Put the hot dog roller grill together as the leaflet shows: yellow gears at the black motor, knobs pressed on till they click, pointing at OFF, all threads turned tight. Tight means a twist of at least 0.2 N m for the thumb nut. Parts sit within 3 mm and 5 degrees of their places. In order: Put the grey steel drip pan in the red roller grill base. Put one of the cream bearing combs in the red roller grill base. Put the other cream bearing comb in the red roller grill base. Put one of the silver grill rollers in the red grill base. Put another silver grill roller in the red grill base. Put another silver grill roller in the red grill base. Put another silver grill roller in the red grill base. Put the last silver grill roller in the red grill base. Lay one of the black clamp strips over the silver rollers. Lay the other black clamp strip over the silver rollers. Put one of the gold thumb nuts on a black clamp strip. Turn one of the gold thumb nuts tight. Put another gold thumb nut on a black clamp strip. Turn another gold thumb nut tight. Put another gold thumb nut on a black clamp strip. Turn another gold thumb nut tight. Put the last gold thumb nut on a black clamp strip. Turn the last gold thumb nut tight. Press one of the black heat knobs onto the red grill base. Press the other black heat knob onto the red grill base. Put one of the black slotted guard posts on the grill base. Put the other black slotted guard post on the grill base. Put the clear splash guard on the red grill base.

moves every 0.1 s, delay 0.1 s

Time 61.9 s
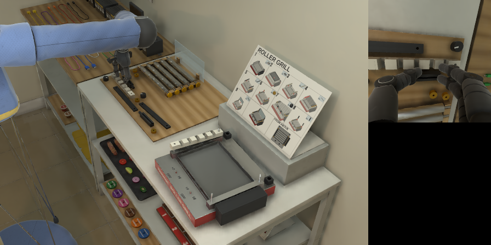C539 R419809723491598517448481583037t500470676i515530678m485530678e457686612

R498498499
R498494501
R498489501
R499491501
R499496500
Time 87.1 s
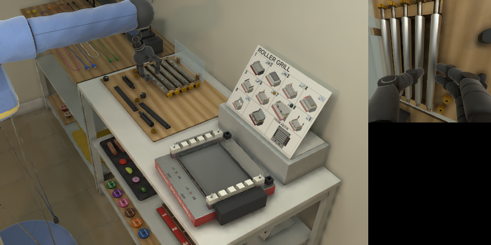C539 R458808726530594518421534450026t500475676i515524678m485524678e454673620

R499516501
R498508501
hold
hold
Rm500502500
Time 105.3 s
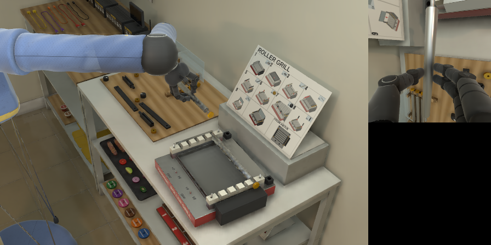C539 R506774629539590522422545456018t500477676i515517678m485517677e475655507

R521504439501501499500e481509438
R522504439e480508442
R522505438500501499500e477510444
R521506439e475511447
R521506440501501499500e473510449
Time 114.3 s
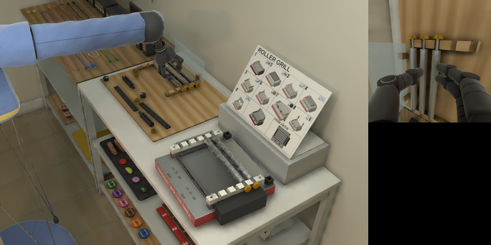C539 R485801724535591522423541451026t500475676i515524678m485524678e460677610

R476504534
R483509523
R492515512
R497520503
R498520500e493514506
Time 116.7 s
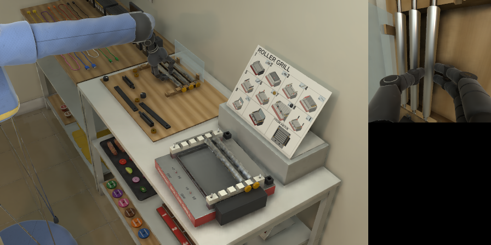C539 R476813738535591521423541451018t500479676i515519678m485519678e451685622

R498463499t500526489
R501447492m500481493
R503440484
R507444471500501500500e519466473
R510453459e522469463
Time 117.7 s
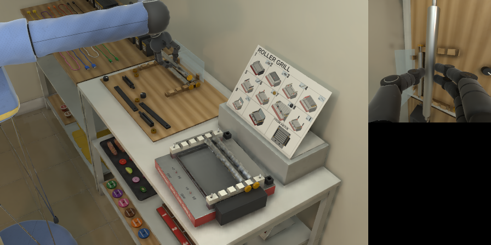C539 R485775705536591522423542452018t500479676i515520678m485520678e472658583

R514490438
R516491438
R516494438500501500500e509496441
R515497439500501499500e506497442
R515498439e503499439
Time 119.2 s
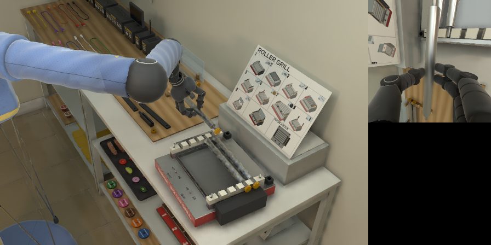C539 R512776605540589522423545456018t500479676i515520678m485520678e466659482

R514507440t500525489m500480492e471511445
R514506439501501499500e470508448
R514508439
R515507441500501499500
R514508443500501499500
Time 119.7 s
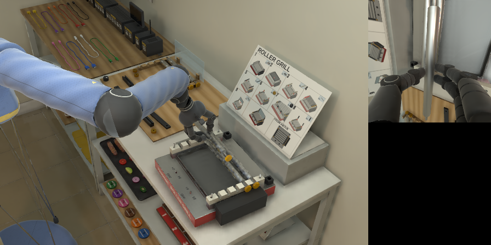C539 R521781572541589523422547458018t500479676i515520678m485520678e450664455

R513507446
R509506457
R505504471500500499500
R503500486
hold
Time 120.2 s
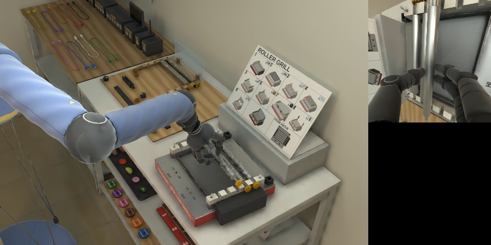C539 R527785549542588523423547458018t500479676i515520678m485520678e439667442

hold
hold
hold
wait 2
R498497501
hold
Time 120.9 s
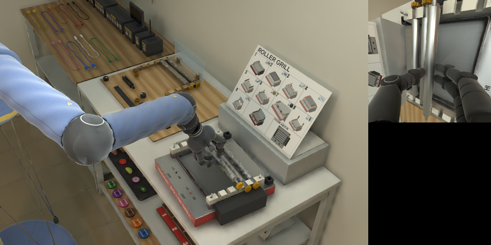C539 R527785548542588523423548458018t500479676i515520678m485520678e439667442

hold
hold
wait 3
R498507501
R497515501
R498515500
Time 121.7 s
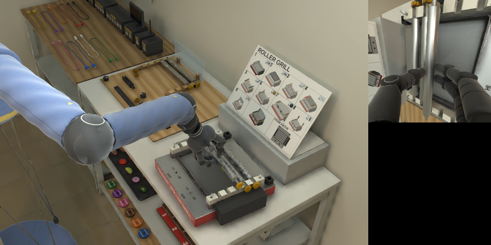C539 R527788549542588523423547458018t500479676i515520678m485520678e441668444

R499510499e505498506
R498508500e505497506
R498506500e504499505
R497504500e502502503
Re502503502
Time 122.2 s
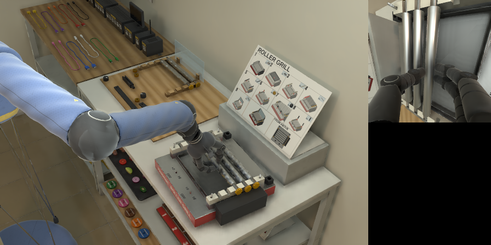C539 R527794549542588522422547458018t500479676i515520678m485520678e442667445

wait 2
R498498500t500518493i500485495m500484494
Rt500506498i500495498m500495498
Rt500499500i500501500m500501500
Rt500498500i500502500m500502500
Rt500497500i500503500m500503500
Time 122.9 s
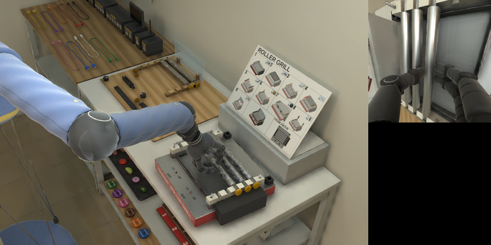C539 R527794549542588523423548458021t500477677i515521678m485521678e442667445

hold
Rm500502500
hold
R499496500
R498482500t500500499
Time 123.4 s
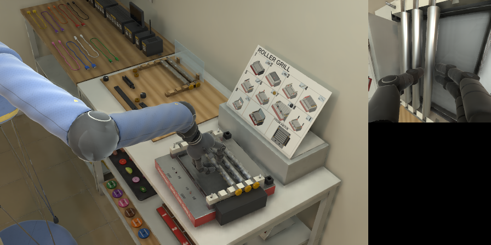C539 R527794549542588523423548458026t500475677i515523678m485524678e442667445

R497466501
R496461506
R495465516t500499500
R493474536499500501500
R491482554
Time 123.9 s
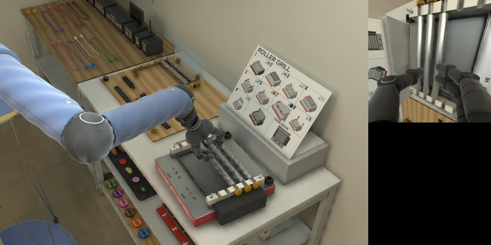C539 R525778556542588523423548458026t500475676i515523678m485524678e443665446

R490489564
R489495565499499501500
R488499565499499501500e537493553
R488502564e535492557
R487503565500499501500
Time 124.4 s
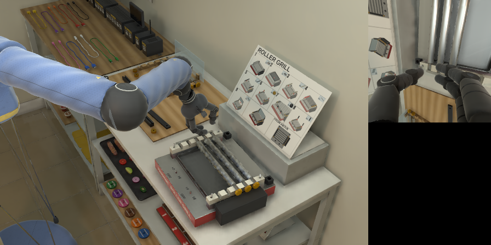C539 R520776591540589522422546457026t500475676i515523678m485524678e462660473

R487505564
R488505565500499501500
R488508564e524500564
R488508564500499500500
R488508564500499500500
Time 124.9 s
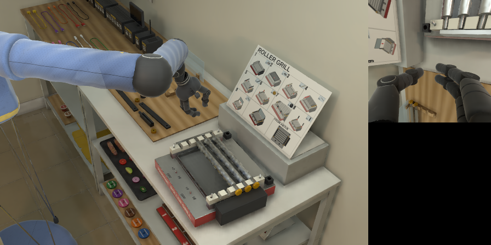C539 R514780626539590522422544455026t500475676i515523678m485524678e475660508

R488510563500499501500
R488509563e510508564
R488511563499499500500
R488510564
R487511563500499501500e499513562
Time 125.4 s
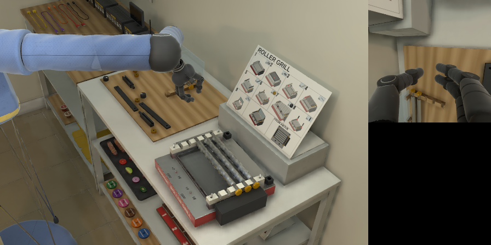C539 R509787661537590521422543454026t500475676i515523678m485524678e479664543

R488511563e495512563
R488511562e492515562
R488513562500499500500e489516562
R488514562e486516561
R489512563500499500500
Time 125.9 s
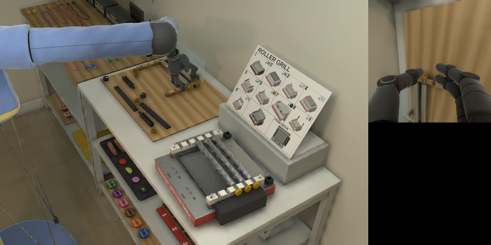C539 R503795695535591521422541452026t500475676i515523678m485524678e474671578

R488513560
R489512556
R491509544501499500500
R494506529
R498501513
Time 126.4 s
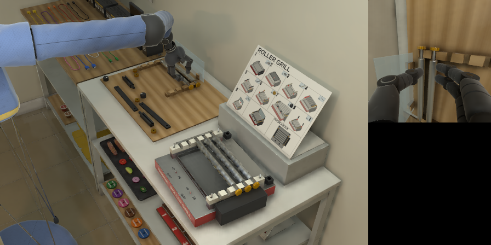C539 R498801722534592521422540451026t500475676i515523678m485524678e463679603

R498499504
hold
hold
hold
hold
R499499500
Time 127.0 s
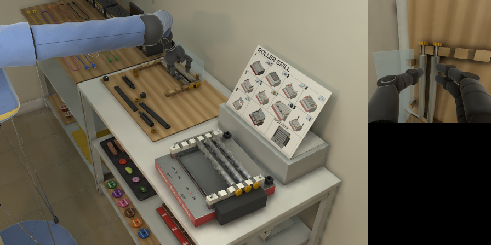C539 R498801723534591522423541451026t500475676i515523678m485524678e463679604

hold
hold
hold
hold
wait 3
R490497513
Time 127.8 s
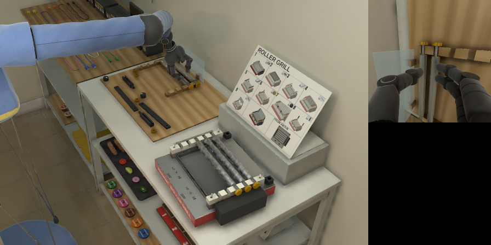C539 R498802723534591522423541451026t500475676i515523678m485524678e463679604

R481496527
R474497539e476505541
R473499541499500499500
R476503534
R483509523
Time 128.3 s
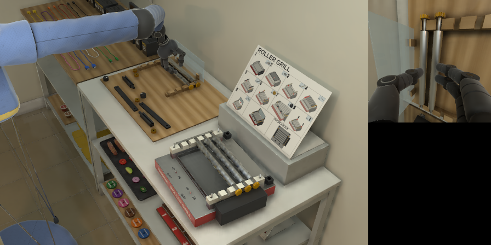C539 R487802741534592521423540451026t500475676i515523678m485524678e452681622

R491515512
R497519504
R499520500
R498517499
R497508500
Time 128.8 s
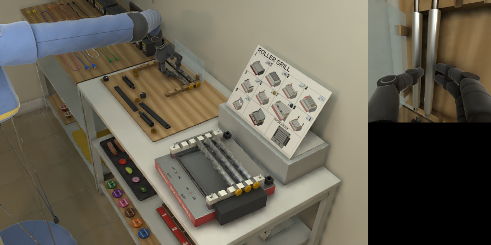C539 R485812744534591521423540451026t500475676i515523678m485524678e447688626

hold
Ri500502501m500502501
hold
Ri500503501m500503501
hold
Rm500504501
hold
Rt500503501i500498501m500498501
Rt500504501i500496501m500496501
Rt500504500m500496500
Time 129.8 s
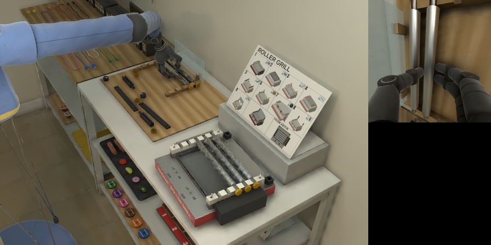C539 R485812744535591521423541451023t500476677i515521678m485521678e447689626

R499500500t500499500i500495500m500494500
Rt500506498i500497499m500496499
Rt500516494i500490496m500490496
Rt500526489i500484493m500484493
Rt500527488i500482492m500482492
R498496500
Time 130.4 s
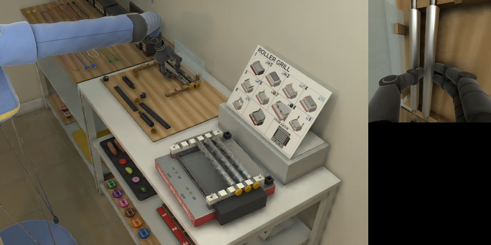C539 R485813744535591521423541451018t500477676i515518678m485518678e447689626

R498481499
R498462498
R499447489
R500443476e522464475
R501447462e526465466
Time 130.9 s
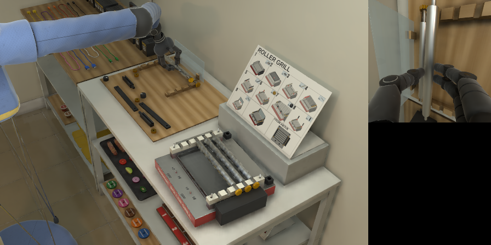C539 R485794739535591522423541451018t500478676i515518678m485518678e455676618

R501457452500501500500e528471456
R502467445
R502474441
R502479438499501500500
R503483437
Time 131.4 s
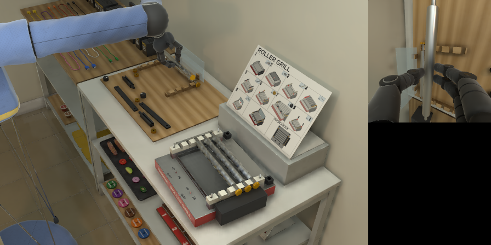C539 R486777709536591522423542452018t500478676i515518678m485518678e470663589

R503486437e517489444
R503490436500501500500e515491442
R505491436e512494439
R506493435e509496437
R505496435499501500500e506500439
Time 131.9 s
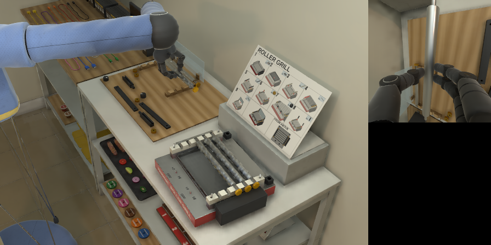C539 R489773674537590522423543453018t500478676i515518678m485518678e478658556

R506496436500501499500e503499437
R507498437e500499436
R508498436500501500500
R509500435
R509501436500501499500
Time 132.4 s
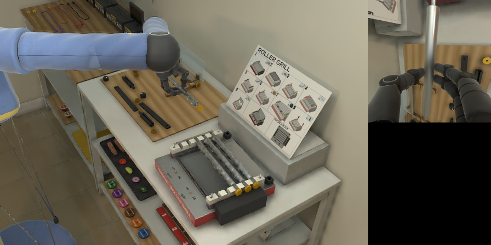C539 R494773639538590522422544455018t500478676i515518678m485518678e477658520

R509502437e485504433
R510503437
R511503438500501499500
R512504437
R512505437e471507436
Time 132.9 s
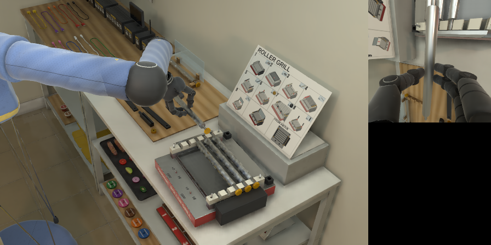C539 R501775605540589522423546456018t500478676i515518678m485518678e467662484

R513505437500501499500e469505439
R514505439
R514507438501501499500
R516508438
R517507439500501499500
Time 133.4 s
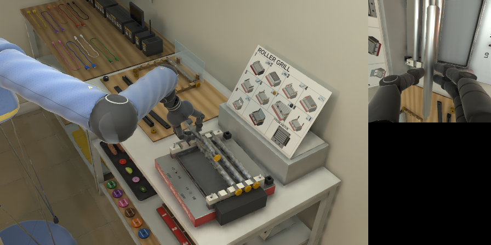C539 R510780571541588522422547457018t500478676i515518678m485518678e448666453

R516508442500501499500
R516508446
R512506458501501499500
R508503471
R503500486
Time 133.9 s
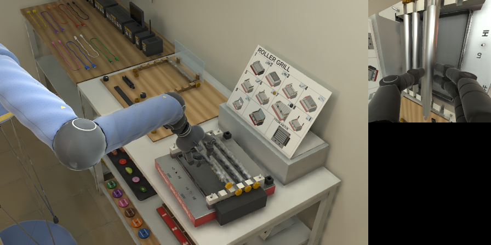C539 R518785546542588523422548459018t500478676i515518678m485518678e434667437

R500499495
hold
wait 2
R498497500
hold
R498496501
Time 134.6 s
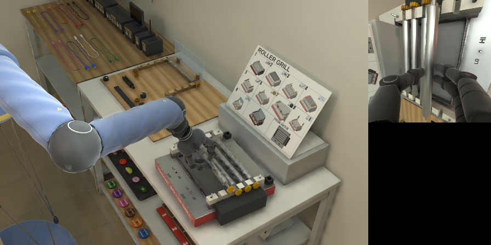C539 R518785544542588523422548459018t500478676i515518678m485518678e433667436

hold
hold
hold
hold
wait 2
R498507500
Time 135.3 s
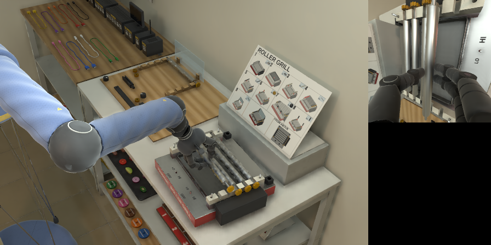C539 R518785544542588523422548459018t500478676i515518678m485518678e433667436

R499515500499500500500
R499515501
R499511501
R498509500
R498507500
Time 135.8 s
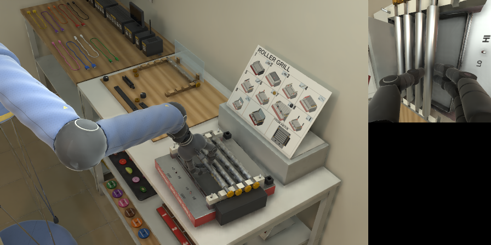C539 R518793544542588522422547459018t500478676i515518678m485518678e436668439

R498503500
hold
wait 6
R499499500t500513496i500490497m500490497
Rt500501500i500499500m500499500
Rt500499500i500502500m500501500
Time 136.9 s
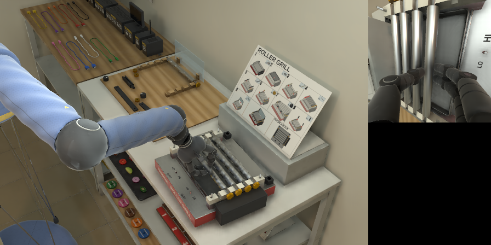C539 R518794544542588522422547459019t500477677i515519678m485518678e436668439

Rt500498500i500503500m500503500
Rt500498499
Ri500502500
Rt500498500m500501500
hold
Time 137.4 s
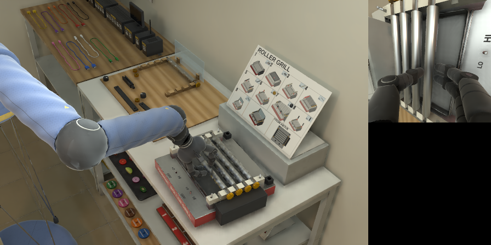C539 R519795544542588522422547459024t500475676i515522678m485521678e436668439

R497489500
R497474499
R497464503t500501500i500501500m500502500
R496463510t500501500
R497469525499499500500i500501500
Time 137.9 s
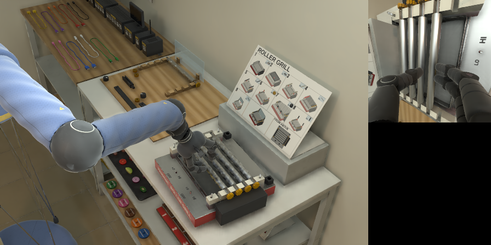C539 R518784545542588522422548459026t500474676i515523678m485523678e433667437

R497477543i500501500
R497485557e537494538
R496491564500500501500e541490547
R496495565500499501500
R495499563499499501500
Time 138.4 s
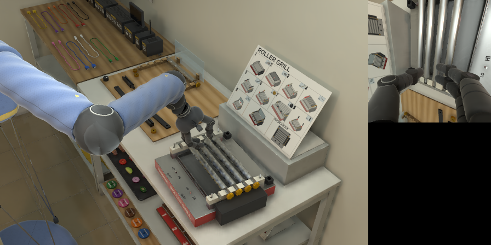C539 R517776571541588522423547458026t500475676i515524678m485524678e452664457

R494501563
R493503564500499501500
R494505564e532498559
R495506564
R495505564500499500500
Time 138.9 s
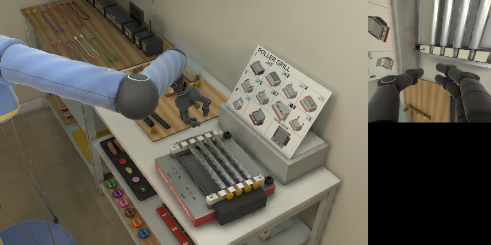C539 R514778606540589522422545456027t500475676i515524678m485524678e470662490

R494507563499499501500
R494508562e517505564
R494508563500499500500e515504563
R495508563e511506562
R495509562500499501500e508509561
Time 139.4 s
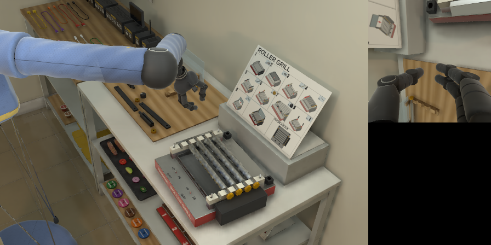C539 R512783640538590522423544454027t500475676i515524678m485524678e478664525

R494509562e505511560
R494509562e501512561
R495510562500499500500e498512561
R495511562
R495510562500499500500
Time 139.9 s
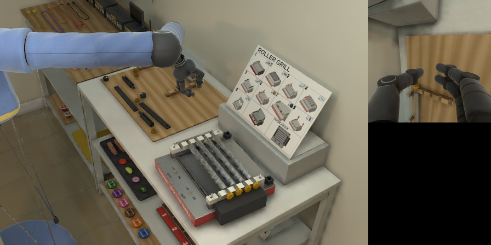C539 R511790674536591521422542453027t500475676i515524678m485524678e478669559

R494511562
R495511562501499500500
R495512561e481516562
R495512559500499500500
R495511558
